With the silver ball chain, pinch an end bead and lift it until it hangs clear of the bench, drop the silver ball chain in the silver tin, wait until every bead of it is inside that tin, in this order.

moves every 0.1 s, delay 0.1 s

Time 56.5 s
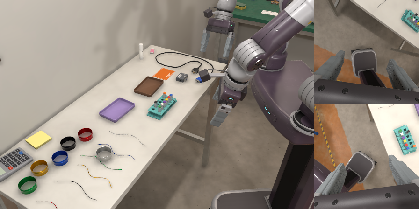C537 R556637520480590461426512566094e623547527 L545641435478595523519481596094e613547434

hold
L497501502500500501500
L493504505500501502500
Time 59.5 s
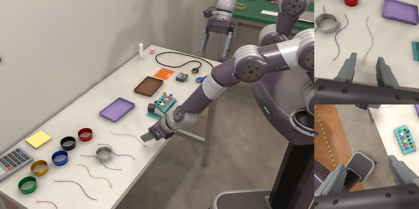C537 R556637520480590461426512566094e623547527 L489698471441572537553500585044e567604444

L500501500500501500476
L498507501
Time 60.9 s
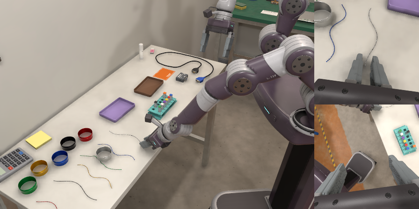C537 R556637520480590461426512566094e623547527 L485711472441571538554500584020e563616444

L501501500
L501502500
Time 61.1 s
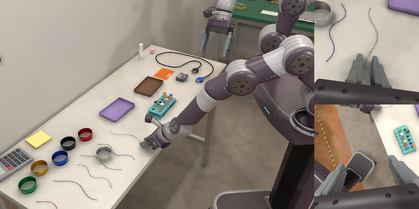C537 R556637520480590461426512566094e623547527 L485711472441571538554500584020e562616444

L501502500
L501502500
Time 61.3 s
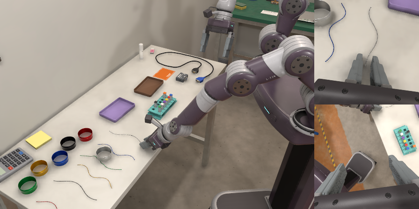C537 R556637520480590461426512566094e623547527 L485712472441571538554500584020e562617444

L501499500
hold
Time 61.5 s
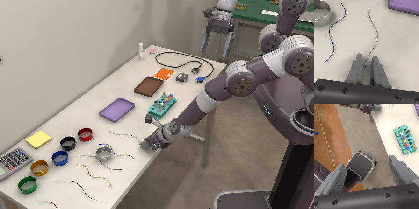C537 R556637520480590461426512566094e623547527 L485712472441571538554500584020e563617444

hold
hold
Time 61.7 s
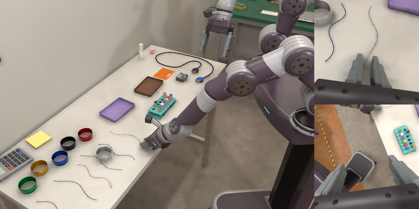C537 R556637520480590461426512566094e623547527 L485712472441571538554500584020e563617444

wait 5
L501500500500500500486
hold
hold
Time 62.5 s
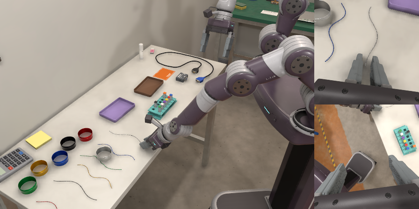C537 R556637520480590461426512566094e623547527 L485712472441571538554500584020e562617444

hold
hold
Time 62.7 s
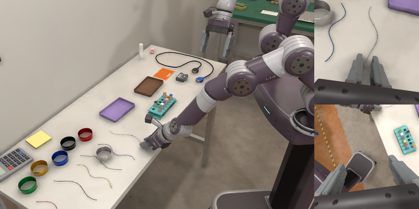C537 R556637520480590461426512566094e623547527 L485712472441571537554500584006e563617444

hold
hold
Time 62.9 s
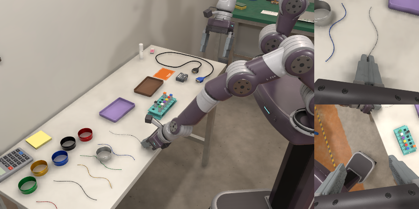C537 R556637520480590461426512566094e623547527 L485712472441571538554500584003e563617444

hold
L501499500500500500509
hold
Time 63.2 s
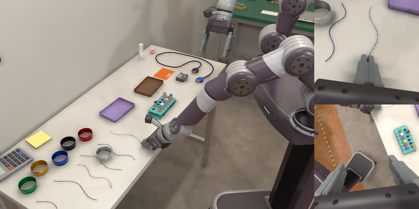C537 R556637520480590461426512566094e623547527 L485712472441571538554500584005e563616444

hold
hold
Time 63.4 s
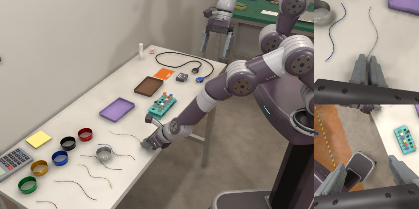C537 R556637520480590461426512566094e623547527 L485712472441572538554500584012e563617444

hold
hold
L501499500500500500494
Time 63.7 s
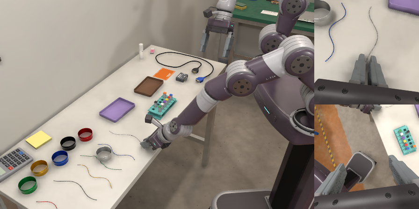C537 R556637520480590461426512566094e623547527 L485712472441571538554500584012e563617444

hold
hold
